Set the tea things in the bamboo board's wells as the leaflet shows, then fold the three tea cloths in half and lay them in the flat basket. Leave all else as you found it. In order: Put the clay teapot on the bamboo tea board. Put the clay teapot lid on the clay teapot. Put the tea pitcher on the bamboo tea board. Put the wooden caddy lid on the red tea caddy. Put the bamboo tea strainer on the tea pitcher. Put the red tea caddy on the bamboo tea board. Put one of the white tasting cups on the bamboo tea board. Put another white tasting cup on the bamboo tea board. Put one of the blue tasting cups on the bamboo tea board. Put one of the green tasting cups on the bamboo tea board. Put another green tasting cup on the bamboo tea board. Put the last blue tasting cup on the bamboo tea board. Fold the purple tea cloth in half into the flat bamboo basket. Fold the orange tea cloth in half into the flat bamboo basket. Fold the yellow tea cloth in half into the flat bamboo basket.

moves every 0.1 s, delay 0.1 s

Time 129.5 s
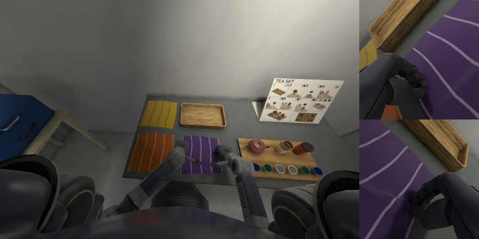C556 R562680308500600500493500600000t517546621i523558625m506555623r490543556l478542551e561620206 L511680315500600501469501405000t515457625i523445626m506447626r490460566l479461560e447629234 E503556

Rt501517492 L500501497500498500500i500506499m500501499
L500499496500497500500i500507498
Ri498486495m500492496 L500497496500497500500t501487496i499506498m500506497r500500499l500500499
L500496498500497500500t502476491i497509496m499511495r500500497l500500497
L501496498500497500500t504467484i495514493m498515492l501500497
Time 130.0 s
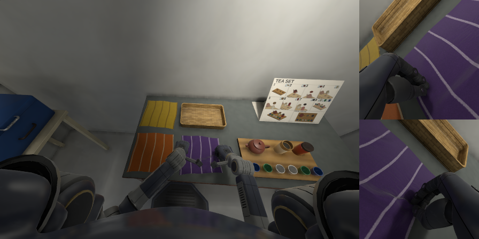C556 R562679308500600500493500600000t517546621i524557625m506555623r490543556l478542551e561620206 L511678313500600500474500404000t515455625i525449626m507449625r490460565l479461559e446629233 E503556

Rm499491496 Lt503474488i496510495m498511494l501500499
Rt501518492 Lt501497497i499496499m500495498r500500501
Lt499522501i499481501m500482500l500500502
Lt500531501i500477500m501476501r500500502
Rt501518491i496485494 Lt499531501i500481500m501477501
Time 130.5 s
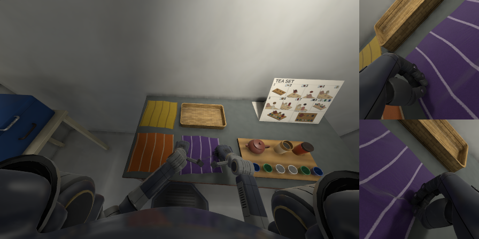C556 R562679308500600500493500600000t517546621i525557625m506555623r490543556l478542551e561620206 L511677313500600501475501403019t516467625i525433626m506434625r491460565l479461559e446629234 E503556

Lt499519499i499487499m500487500l500500501
hold
Rm500491496 Lt500503500
hold
hold
L500502500
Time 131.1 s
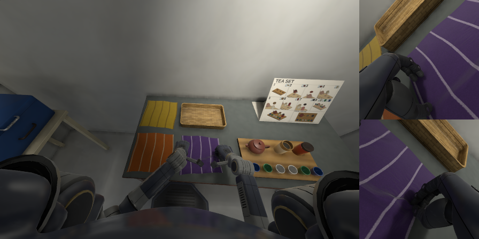C556 R562679308500600500493500600000t517546621i523557625m506554623r490543556l478542551e561620206 L511677313500600501475501403050t515486624i524420625m506421625r491460566l479461559e446629234 E503556

L500504500
L500506500
L500507499
L499507499
L500506500
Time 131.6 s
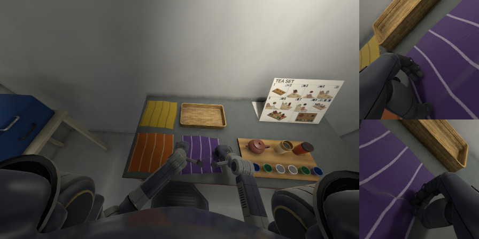C556 R562679308500600500493500600000t517546621i523557625m506554623r490543556l478542551e561620206 L511680313500600501475501403050t515486625i524420625m506421625r491460566l479461559e446629233 E503556

L500505500
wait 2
Lt501499500
Lt501497500i500503500m500501501
Lt501489499i500504500m500504500l500500499
Lt502479496i499509499m500509498r500500497l500500498
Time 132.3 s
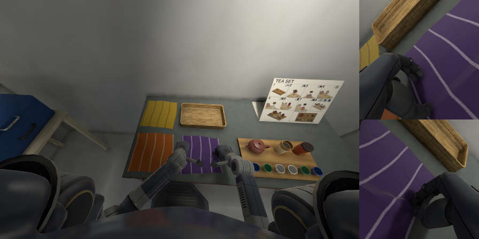C556 R562679308500600500493500600000t517546621i523557625m506554623r490543556l478542551e561620206 L511680313500600501475501403049t515486624i524423625m506422625r491460566l479461559e446629234 E503556

Lt502470493i499512498m500513496l501500497
Lt502473493i499512498m500513497
Lt501488497r500500497l501499497
L499504498t499521505i501495501m500492503r500500502l500500503
Li501491502
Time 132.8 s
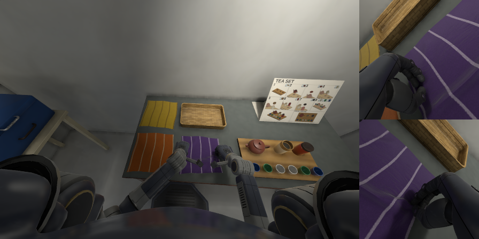C556 R561679308500600500493500600000t517546621i523557625m506554623r490543556l478542551e561620206 L511680313500600501475501403013t516461620i523432624m506434623r491460562l479461556e446629234 E503556

Li501490502r499500502l500500503
Lt499512502i501490502m500495501r499500502l500500501
Lt499509501i501491501m500497501
R500501500 L500501500500500500500t499509501i501491501m500497501r500499501
Lt499509501i501491501
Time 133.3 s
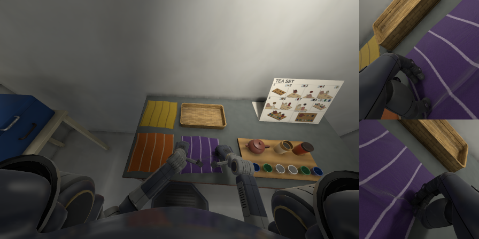C556 R561679308500600500493500600000t517546621i523557625m506554623r490543556l478542551e561620206 L511680313501600501475501403041t515480624i524423626m506425625r490460566l479461559e446629233 E503556

L500502500t500507501i500497500
Li499504499m500500501
Lt500504501i499505499m500501500
Lt500508501i499500500m500496500
L499501500501500500500i500497500
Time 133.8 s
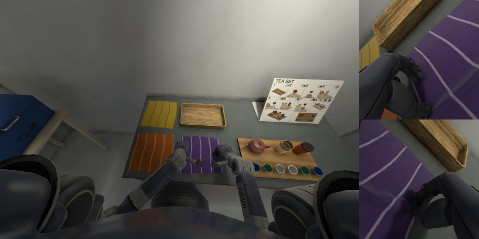C556 R561679308500600500493500600000t517546621i523557625m506554623r490543556l478542551e561620206 L511679313501600501475501403045t515484625i523423625m506424626r490460566l479461559e446629233 E503556

L497499500502500500500t500508500
L497499500503500500500
L498499501
L499501500501500499500t500498499
L499504500t500496499
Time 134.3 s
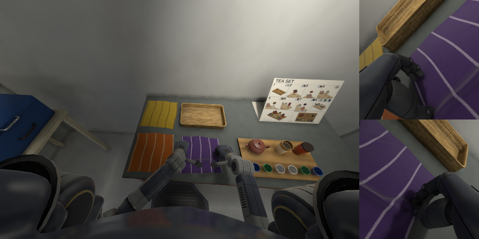C556 R561679308500600500493500600000t517546621i523557625m506554623r490543556l478542551e561620206 L510679314501600505475505403056t515491625i524420625m506420626r490460566l479461559e446629231 E503556

L499505500t500495500
L500505500
Lt500496500
Lt500495500
Lt501494500
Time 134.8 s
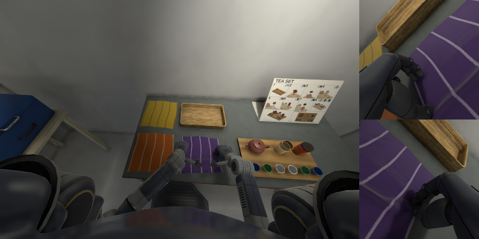C556 R561679308500600500493500600000t517546621i523557625m506554623r490543556l478542551e561620206 L510679314501600504475504403053t514489624i524420625m506420626r490460566l479461559e446629231 E503556

hold
Lt501493500i500503500m500503500
Lm500503499
Lt501499500i500501500m500501500
Lt501491500i500503500m500504499
Lt501499500i500501500m500500501
Lt501494500i500502500m500502500
Lt501483498i499507499m500506498r500500498l500500498
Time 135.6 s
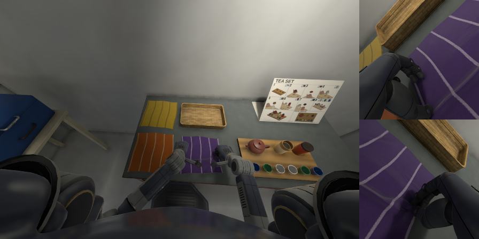C556 R561679308500600500493500600000t517546621i523557625m506554623r490543556l478542551e561620206 L510679314501600504475504403050t514489624i524424625m506424625r490460566l479461559e446629232 E503556

Lt501495500i500499500m500499500r500500501l500500501
Lt501490500i500503500m500503500r500500499l500500499
Rt502519491 Lt501499500i501497500m500498501r500500501l500500501
Lt501488499i500505499m500505499r500500499l500500499
Lt502477496i499509498m500508497r500500497l501499498
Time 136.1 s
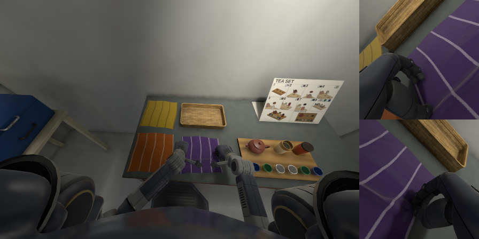C556 R561679308500600500493500600000t517546621i523557626m506554623r490543556l478542551e561620206 L510679314501600504475504403046t514488624i524426625m506427625r490460565l478461559e446629232 E503556

Rm499491495 Lt503469494i499513498m500512496
Ri497484494 Lt501496500i500495501m500495501r500500499l501500500
Li501490502m500491503r500500502l500500502
Lt499519504i501488502
Rm499490495 Lt499517503i500496501r500500502l500500502
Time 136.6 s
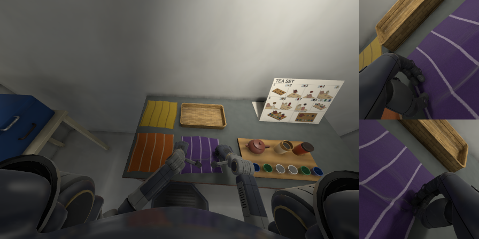C556 R561679308500600500493500600000t517546622i524557626m506554624r490543556l478542551e561620206 L510680314501600505475505403030t516472623i524427625m506427625r490460564l479461558e446629231 E503556

Lt499513502i500501500m500501500
Lt499512502i500503500r500500501
Rt502520490 Lt499504501i500502500m500501500
Lt500493499i500504499m500503499r500500499l500500499
Lt500501500i500501500m500501500r500500501l500501500
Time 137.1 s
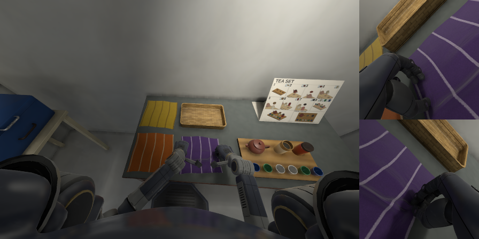C556 R561679308500600500493500600000t517546622i524557626m505553623r490543556l478542551e561620206 L510679314501600505475505403033t515476624i524428625m506427625r490460566l479461560e446629231 E503556

L499505499t501492498i500505499m500504499r500500499l500500499
Lt500501500i500499500m500499500r500500501l501500500
Lt501493499i500503499m500503499r500500499l500500499
Lt500503501i500501501m500502501r500500501l500500501
Lt501493499i500504500m500504500r500500499l500500499
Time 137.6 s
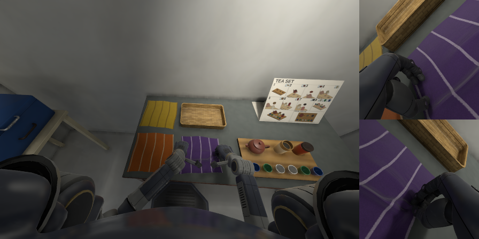C556 R561679308500600500493500600000t517546622i524557626m505553623r490543556l478542551e561620206 L510680314501600504475505403028t515474624i524431625m506431624r490460565l479461559e446629231 E503556

Lt500502501i500499501m500499501r499500500l501500500
Lt500497500i500501500m500501500
Lt501489498i499505499m500505499r500500498l500500498
Lt501483496i499509498m500508498r500500497
Lm500507498l501500497
L500504501t502482494i499508498m500507497r500500497l501499497
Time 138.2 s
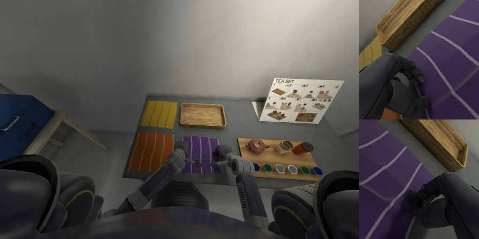C556 R561679308500600500493500600000t517546622i524557626m505553623r490543556l478542551e561620206 L510680314501600504475504403013t516466622i523438624m506437624r490460563l479461557e446629231 E503556

Lt501491498i500504499m500504499r500500497
Lt499514504i501493502m500494503r500500499l500500499
Lt498516505i501493502m500495503r500500505l500501505
Lm500496502r500499504l500501505
Lt499506502i501497501m500499501r500499504
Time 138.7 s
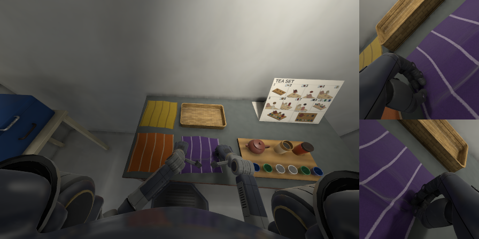C556 R561679308500600500493500600000t517546622i524557626m505553623r490543556l478542551e561620206 L510680314501600505475505403011t516463622i523437625m506438624r490460564l479461558e446629231 E503556

Lt500500501i500501500m500501500
R500502500 Lt501489497i499507498m500506498r500500498l500499498
Lt502479492i498512496m499511495r500500497l501500497
Li499511497m499510496l501500497
Lt499513504i501496502m500495503r500500499l501500500
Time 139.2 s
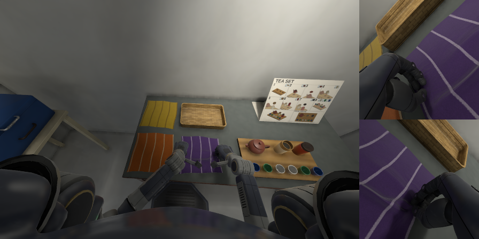C556 R561679308500600500493500600000t517546622i524557626m505553623r490543556l478542551e561620206 L510680314501600505475505403000t516452619i522443623m506445622r490460563l479461557e446629231 E503556

Lt499514506i501494503m501495504r500500503l500500503
Lt499509505i501499502m501499503
Lt499501502
Lt499499501i500504500m500504500
L500504499t500498501i500505500m500505500
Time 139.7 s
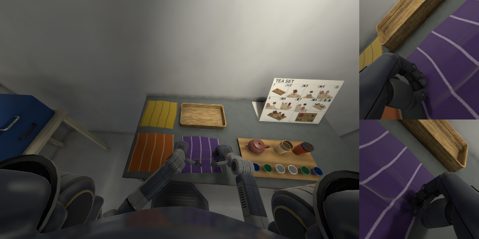C556 R561679308500600500493500600000t517546622i524557626m505553623r490543556l478542551e561620206 L510680314501600505475505403002t515460624i524442625m506443625r490460566l479461560e446629231 E503556

Lt500497501i500505500m500505500
Lt500496500i500505500m500505500
Lt500495500i500505500m500505500
Lt500495499i500505499m500506499
Li499503499m500502499
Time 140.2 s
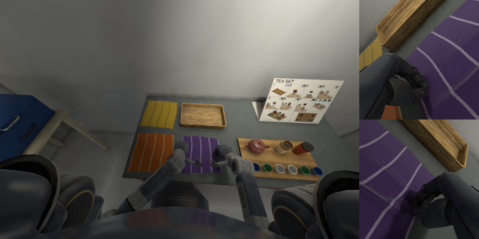C556 R561679308500600500493500600000t517546622i524557626m505553623r490543556l478542551e561620206 L510680314502600505475505403000t515458625i524448626m507450626r490460566l479461560e446629231 E503556

Lt501485494i498507497m499507496r500500499l500500498
Lt503475489i496511495m498511493r500500497
Lt503469486i496514494m498514492l501500497
Lt503470486r500500497
Lr500500497l501499497
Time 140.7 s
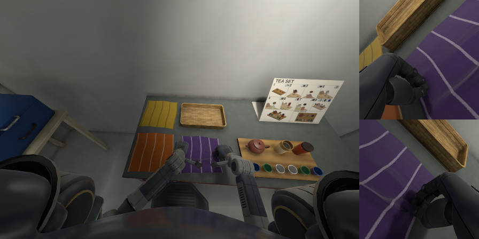C556 R562679308500600500493500600000t517546622i524557626m505553623r490543556l478542551e561620206 L510680314501600505475505403000t516456625i525452625m507452625r490460563l479461557e446629231 E503556

Lt503470486
Lt503471486r500500497l500500498
Lr500500497l500500498
Ll500500498
Lr500499497l500499498
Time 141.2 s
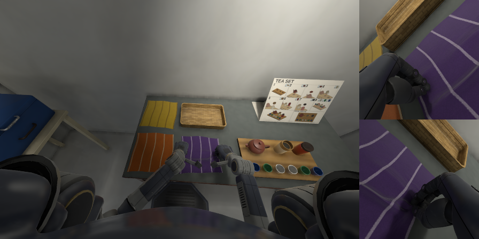C556 R562679308500600500493500600000t517546622i524557626m505553623r490543556l478542551e561620206 L510680314501600505475505403000t516455625i526453624m506452625r490460558l479460553e446629231 E503556

Ll500499498
hold
R500500500 L500502501r499499499l500499499
R500497500 L500498501499500501500
R500495501 L500493500498500501500t502480491i495506497m499506495r500499501l500500501
R500494501 L500490499498500500500t500507500i498488502m500486501r500500503l500500503
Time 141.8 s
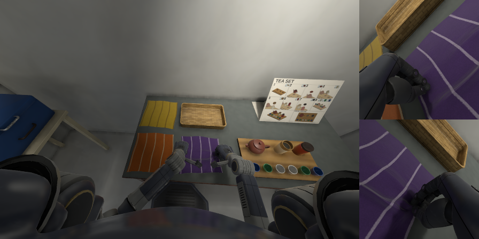C556 R561678308500600500493500600000t517546622i523557626m505553623r490543556l478542551e561620205 L510678314500600503475503403000t516453624i526452625m506452625r490458556l478459551e446629232 E503556

R500493500 L500490499498500500500t499529501i499469502m501471502r500502508l501502507
R500494499 L500492499498500501500t500536501i499468500m501468501l500501504
R500494500 L500495499498500501500t500530500i500477499m500477500r500500504
R500494500 L500499499499500500500t500515499i499489499r500500502l500500502
R500494500 Lm500496499r500500502
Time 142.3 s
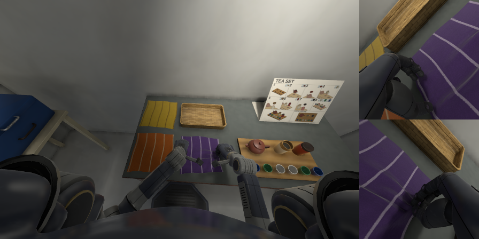C556 R562674308500600500493500600000t517546622i523557626m505553623r490543556l478542551e561620205 L510674313500600500475500403056t515489625i524418626m506417626r490460564l478460557e446629234 E503556

R500495499 Li499498500
R499496500
Ll501501501
R500501500
hold
hold
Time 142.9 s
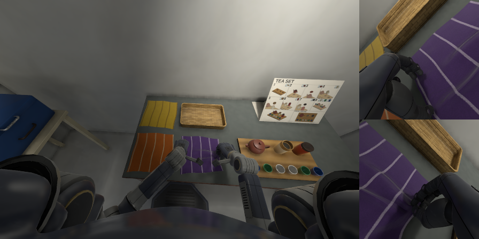C556 R562672308500600500493500600000t517546622i523557626m505553623r490543556l478542551e560620205 L510674313500600500475500403060t515491625i523416626m507415625r490460566l479461560e446629233 E503556

L500505499
L501509498
L501510498
L500508498
L500507499
